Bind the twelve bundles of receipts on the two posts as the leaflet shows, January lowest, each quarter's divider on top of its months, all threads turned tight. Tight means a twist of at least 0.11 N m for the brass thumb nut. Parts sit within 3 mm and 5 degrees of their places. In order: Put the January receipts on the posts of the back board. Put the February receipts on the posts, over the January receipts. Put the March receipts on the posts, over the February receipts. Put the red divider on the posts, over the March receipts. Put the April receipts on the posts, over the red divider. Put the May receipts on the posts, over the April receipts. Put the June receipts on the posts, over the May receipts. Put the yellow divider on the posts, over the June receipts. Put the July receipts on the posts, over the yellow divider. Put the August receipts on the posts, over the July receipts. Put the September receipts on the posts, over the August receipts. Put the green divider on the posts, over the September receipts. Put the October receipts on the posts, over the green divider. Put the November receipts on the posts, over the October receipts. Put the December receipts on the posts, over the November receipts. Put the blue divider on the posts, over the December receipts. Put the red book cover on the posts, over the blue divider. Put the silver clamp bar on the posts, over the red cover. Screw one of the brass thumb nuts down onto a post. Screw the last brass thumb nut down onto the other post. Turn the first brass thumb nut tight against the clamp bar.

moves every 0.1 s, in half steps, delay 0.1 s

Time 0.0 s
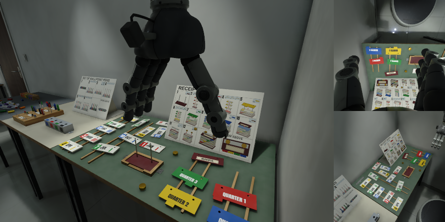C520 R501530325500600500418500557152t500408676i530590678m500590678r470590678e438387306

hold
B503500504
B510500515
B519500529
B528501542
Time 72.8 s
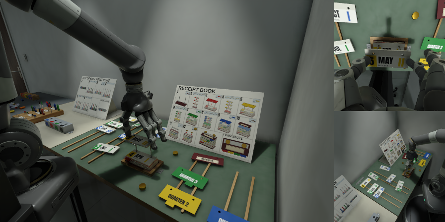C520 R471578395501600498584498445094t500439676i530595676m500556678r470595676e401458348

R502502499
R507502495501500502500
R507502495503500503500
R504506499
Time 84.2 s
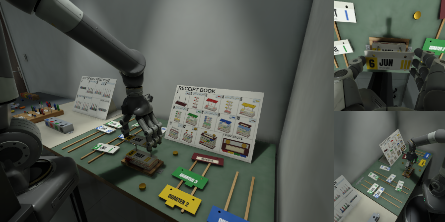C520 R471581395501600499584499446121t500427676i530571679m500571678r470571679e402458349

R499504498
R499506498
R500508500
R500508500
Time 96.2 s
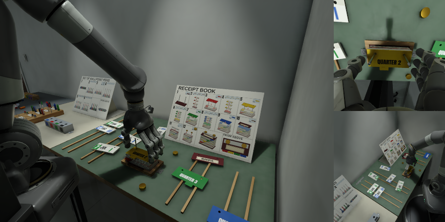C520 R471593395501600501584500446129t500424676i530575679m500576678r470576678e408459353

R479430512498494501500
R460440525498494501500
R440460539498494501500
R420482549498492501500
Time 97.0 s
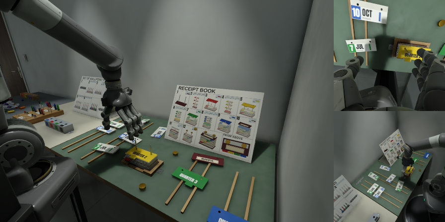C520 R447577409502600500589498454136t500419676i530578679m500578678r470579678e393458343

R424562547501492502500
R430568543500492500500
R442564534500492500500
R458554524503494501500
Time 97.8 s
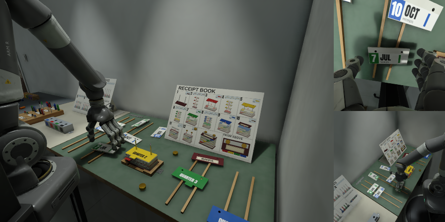C520 R424599423502600499593498463136t500419676i530578679m500578678r470579678e402459358

hold
hold
R500508500
R499516498
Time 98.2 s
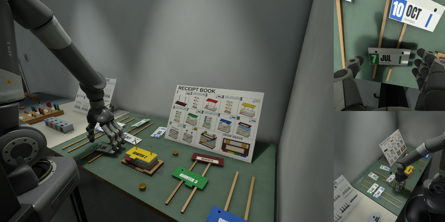C520 R423600423501600499593499463136t500419676i530578679m500578678r470579678e403459359

R499522498
R500524500
R498522501
R498516501
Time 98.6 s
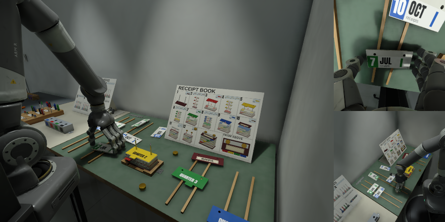C520 R423605423501600499593499463136t500419676i530578679m500578678r470579678e405460362

R500508500502500499500
hold
hold
Rt500506500i500497500m500496500r500496500
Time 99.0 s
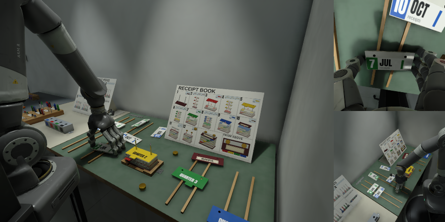C520 R423606423501600500593499463136t500419676i530578679m500578678r470579678e406460364

Rt500513500i500489500m500489500r500488500
Rm500489500
Rt500507500i500496500m500496500r500496500
Rt500499501i500504500m500502500r500502500
Rt500503502i500502501m500501501r500501501
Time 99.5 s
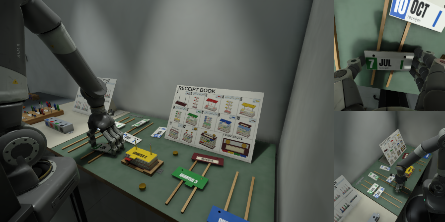C520 R423606423501600500593499463121t500426676i530571678m500571678r470571678e406460364

Rt500505502i500499501m500498501r500498501
hold
Rt500506500i500496500m500494500r500495500
Rr500495500
hold
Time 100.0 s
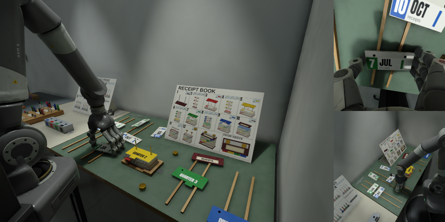C520 R423606423501600500593499463121t500427677i530572679m500571678r470571678e406460364

R500498500t500508501i500497500
R501486497r500496501
R503470497500502500500
R511444494500504500500
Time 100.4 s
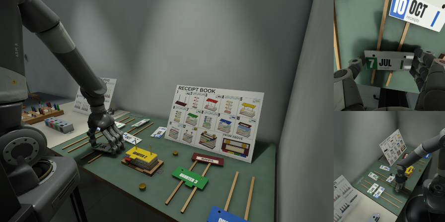C520 R423604423501600500593499463121t500427676i530571679m500571678r470571678e405460363

R521422488500506500500
R537412478498506501500
R553412470498506501500
R570430459498508501500e466500459
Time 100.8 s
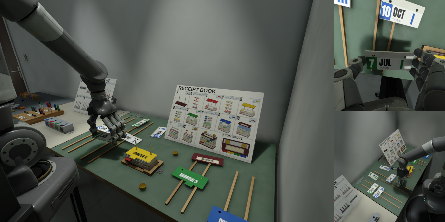C520 R430587419501600500591499459121t500427676i530571679m500571678r470571678e397458350

R586452449498510501500
R598476443498510501500
R605492438497508499500
R603500439497508499500
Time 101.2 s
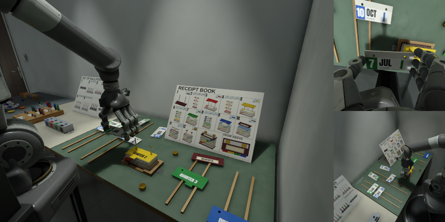C520 R449578408501600500588500453121t500427676i530571679m500571678r470571678e393458343

R596502443497508499500
R579506454499508498500
R556510467499508498500
R529512481
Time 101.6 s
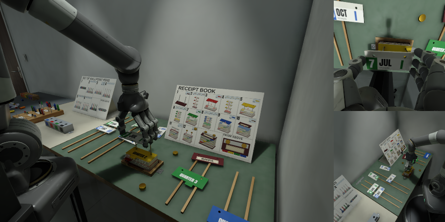C520 R468579397500600500585500448121t500427676i530571679m500571678r470571678e399458347

R512510493
R503504497499502498500
hold
R500500500
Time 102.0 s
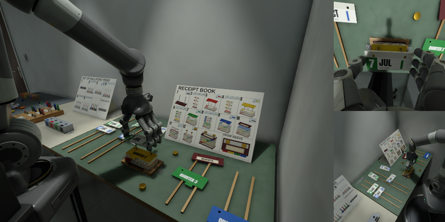C520 R471580395501600500584499446121t500427676i530571679m500571678r470571678e401458348

hold
hold
R500504500498500501500
R500506500
R500506500
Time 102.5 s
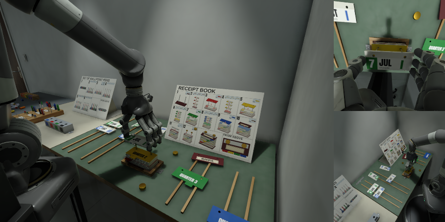C520 R471581395501600499584499446121t500427676i530571679m500571678r470571678e402458349

R500506500
R500508500
R500508500
R500508500
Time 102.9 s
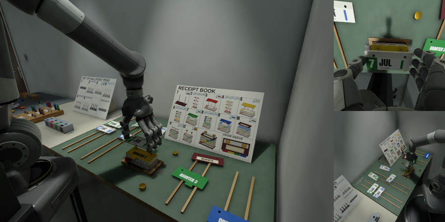C520 R471583395501600499584499446121t500427676i530571679m500571678r470571678e403458349

R500506500
R500504500
hold
hold
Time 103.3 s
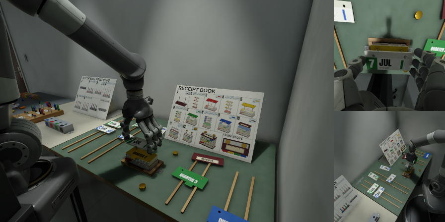C520 R471584395501600499584499446121t500427676i530571679m500571678r470571678e403458350

R500516500
R500532500
R500546500
R500548500
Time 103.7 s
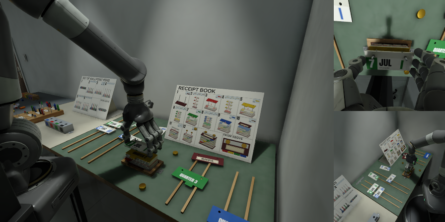C520 R471589395501600499584499446121t500427676i530571679m500571678r470571678e406458352

R497536499
R500518500
R500506500
hold
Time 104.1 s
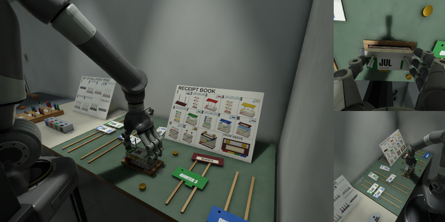C520 R471596395501600499584499446121t500427676i530571679m500571678r470571678e410459355

hold
Rt500506501m500496501r500497500
R500498500t500502500i500499500m500499500r500499500
Rt500499500i500501500m500501500r500501500
R500494500t500498500i500502500m500502500r500502500
R500484500t500497500i500504500m500504500r500504500
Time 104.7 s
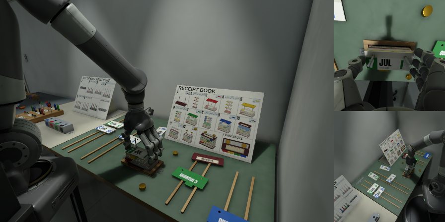C520 R471595395501600499584499446123t500426676i530572678m500572678r470572678e410459355

R500468500t500501500i500501500m500500501r500500501
R497446503500492500500t500496500i500505500m500505500r500504500
R495430510500482500500t500495500r500504500
R486432524498468501500
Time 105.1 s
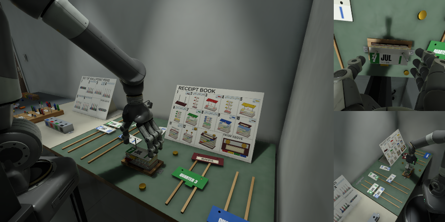C520 R470586395501600499586498450129t500423676i530576679m500576678r470575679e405458351

R475444543499454503500
R466466564499444503500
R456486578500438500500
R452498584500434500500
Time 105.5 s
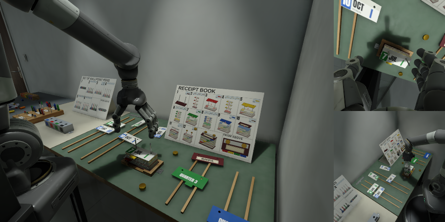C520 R464575407501600499599498485135t500419676i530578679m500578678r470578679e400458348

R450504584501430502500
R453512586501426502500
R453516586500424500500
R452520584503422501500
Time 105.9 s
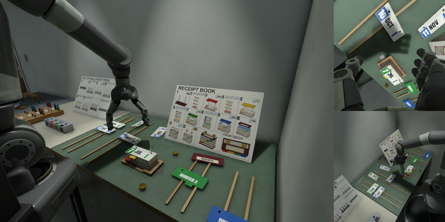C520 R453577426502600499592499540136t500419676i530578679m500578678r470578679e403458354

R452524584503420501500
R452524584503420501500
R453524586503420501500e532514552
R454524583502420499500e535518553
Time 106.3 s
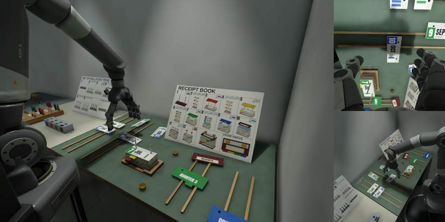C520 R442582445501600500550499586136t500419676i530578679m500578678r470578679e409461365

R454526583502420499500
R452526584503422501500
R452524584501424502500
R454524583501426502500
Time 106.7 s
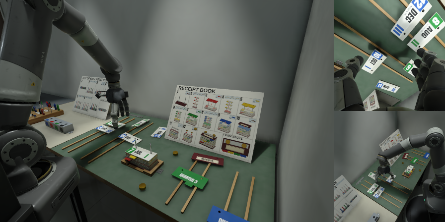C520 R432588464500600501490499599136t500419676i530578679m500578678r470578679e416465378

R454524583503430501500
R454526583502434499500
R456526578502438499500
R464528564503444501500
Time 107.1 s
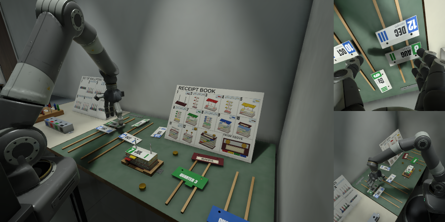C520 R421593482499600500440500580136t500419676i530578679m500578678r470578679e422474394

R474528546503450501500
R484522527502464499500
R492516514502482499500
R498506505503492501500
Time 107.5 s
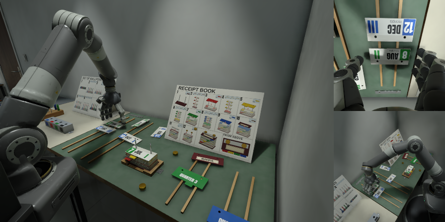C520 R416599491499600500417499556136t500419676i530578679m500578678r470578679e424482404

R500502500
hold
hold
R502506499
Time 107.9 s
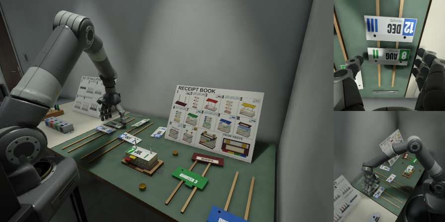C520 R416600492498600501416498554136t500419676i530578679m500578678r470578679e424483405

R502514499500502500500
R500524500
R500526500
R500522500
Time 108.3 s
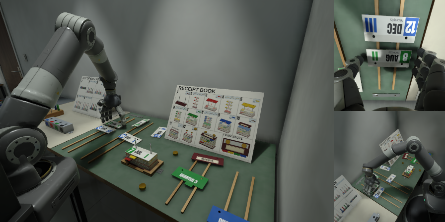C520 R416604492498600501416498555136t500419676i530578679m500578678r470578679e425484406

R500516500
hold
hold
Rt500506500i500497500m500496500r500497500
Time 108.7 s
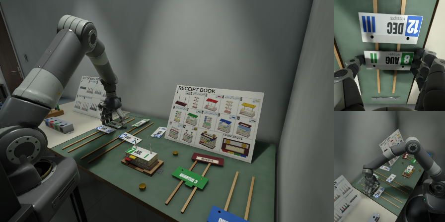C520 R416606492498600501416498555136t500419676i530578679m500578678r470578679e425485407

Rt500514500i500490500m500488500r500489500
Ri500490500m500488500
Rt500505500i500501500m500501500r500501500
Rt500499501i500503500m500501501r500503500
Rt500503502i500501501m500499501r500501501
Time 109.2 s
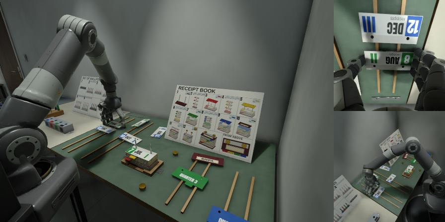C520 R416606492498600501416498555122t500426676i530571678m500571678r470571678e425485407

Rt500505502i500498501m500496501r500497501
Rt500507501i500496500m500494500r500496500
Ri500496500r500496500
hold
Rt500507500i500497500m500495501
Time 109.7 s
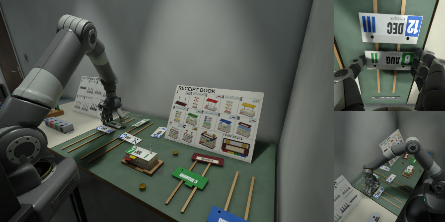C520 R416606492499600501416498555121t500427677i530572679m500572678r470572679e425485407

R499498498r500497500
R501488497i500497500m500494501r500496500
R504474494
R512460481
R520448463
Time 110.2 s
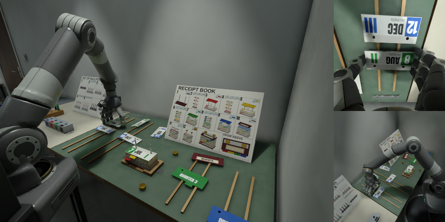C520 R416604491499600501416498555121t500427676i530571678m500571678r470571678e425484406

R534444441
R544448422
R550452411
R553454406
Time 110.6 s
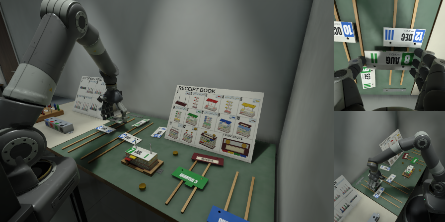C520 R423592478499600502416498555121t500427676i530571678m500571678r470571678e424474392

R555456405
R557460405
R556466403
R557474400
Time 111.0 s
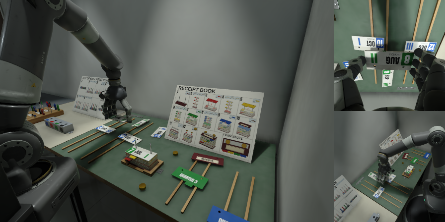C520 R435582457499600502416498554121t500427676i530571678m500571678r470571678e419464372

R558484398
R558490398
R558496398
R558498398
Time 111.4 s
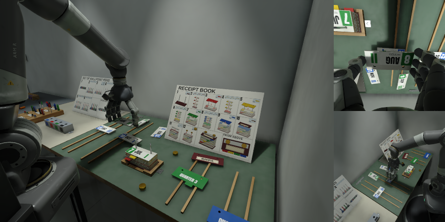C520 R448578435499600502416498554121t500427676i530571678m500571678r470571678e408459358

R560498397
R558498398
R556502403
R552504410
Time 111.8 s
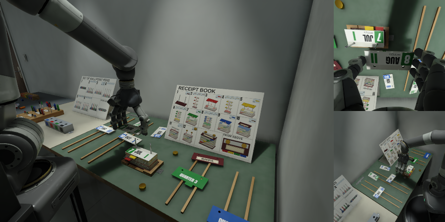C520 R461578412498600502416498554121t500427676i530571678m500571678r470571678e401458351

R542506429
R529510451
R514512474
R507510489
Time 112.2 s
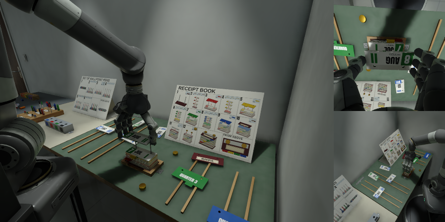C520 R470579396498600502416497554121t500427676i530571678m500571678r470571678e401458349

R503504497497500499500
hold
hold
hold
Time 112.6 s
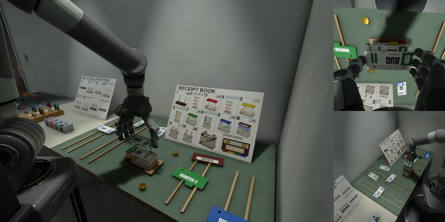C520 R471580395498600500416498555121t500427676i530571678m500571678r470571678e402458350

R501502502
R501506502
R500508500
R498506501
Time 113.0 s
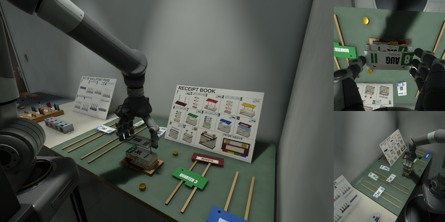C520 R471581395498600500416499555121t500427676i530571678m500571678r470571678e402458350

R500506500
R500508500502500499500
R500508500
R500506500
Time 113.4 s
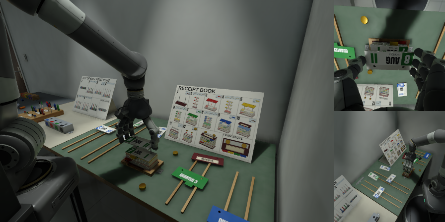C520 R471583395499600501416498555121t500427676i530571678m500571678r470571678e403458350

R500504500
hold
hold
R500514500
R500530500
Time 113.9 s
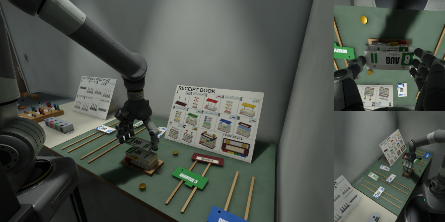C520 R471584395499600501416498555121t500427676i530571678m500571678r470571678e403458350

R500540500
R500542500
R500532500
R500516500
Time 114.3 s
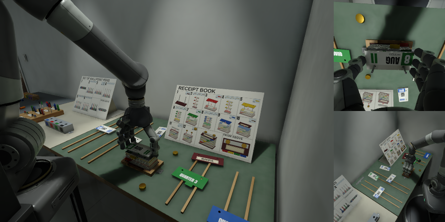C520 R471592395498600501416498555121t500427676i530571678m500571678r470571678e409459353

hold
hold
R500500500m500496500r500497501
Rt500503502i500503500m500499501r500503500
Rt500497503i500522497m500507502r500522497
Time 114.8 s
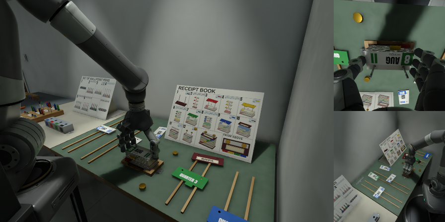C520 R471594395499600501416498555121t500427676i530571678m500571678r470571678e411459353

Rt500483500i500538489m500513501r500543486
Rt500481499i500547479m500515500r500542484
Rt500487499i500531483m500512499r500526487
Ri500517488r500513490
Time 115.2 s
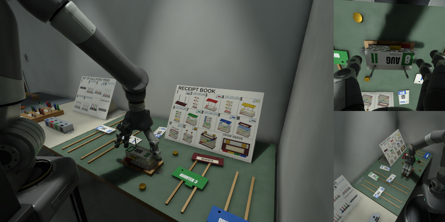C520 R471594395499600501416498555152t500411677i530614665m500586679r470614665e411459353

Rt500497499i500506495r500508493
Rt500498499
R500498500
R500486500
